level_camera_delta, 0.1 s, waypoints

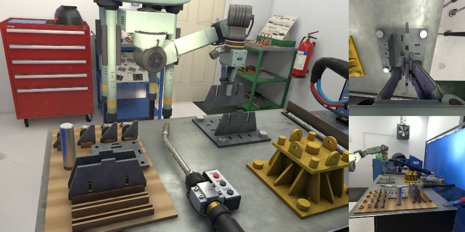R 207 273 870, 0 100 -1, -35 1 94, 6. Base. Camera 432, 3 40 91, 100 -8 0

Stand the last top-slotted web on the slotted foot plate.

R519554526500501500494 B499500500
